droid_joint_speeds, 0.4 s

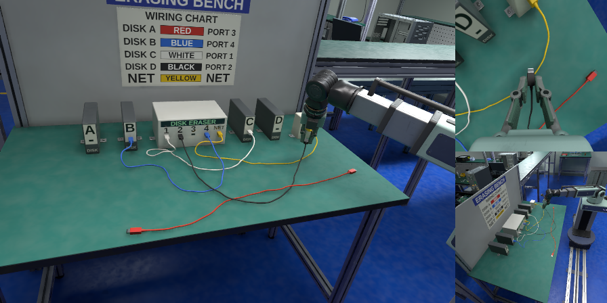R joints 57 98 71 68 -20 -89 66, 320 -571 893, -22 -31 -93, -82 57 0, 14. Torso joints 535. Base. Camera 927 225 1364, -33 -80 -50, -94 32 10

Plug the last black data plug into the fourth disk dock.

[0.10, -0.04, 0.037, 0.037, 0.18, 0.27, -0.77, 1.00, 0.000, 0.000, 0.000, 0.000]
